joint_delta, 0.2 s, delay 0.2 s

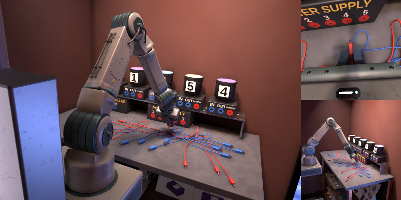R joints -9 35 -21 118 -61 -15 62, 623 -70 42, 57 -3 -82, -5 -100 0, 12. Torso joints 511. Base. Camera -385 -375 502, 88 37 -30, 41 -91 6

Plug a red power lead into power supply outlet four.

R523516518482470486505488 B500500500
